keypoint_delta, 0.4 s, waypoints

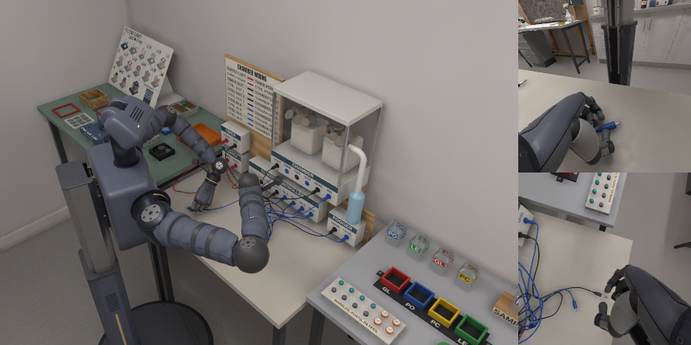R 3 1103 1152, -13 78 61, 38 61 -69, 9, tips 18 30 106, 18 64 108, 7 43 74, -10 40 66, -22 39 60. L -281 1321 1466, -48 87 7, 14 0 99, 9, tips 17 -30 106, 18 -64 108, 7 -44 74, -10 -41 66, -21 -39 60. Base. Camera 2133, 1 61 79, 100 -1 0

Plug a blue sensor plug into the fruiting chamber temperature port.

R500500500499498502503503496t500501500i500500500m500500500r500500500l501501500 L497517500500501496501501505t499500499i499500500m499500500r500500500l500500500 B500500500
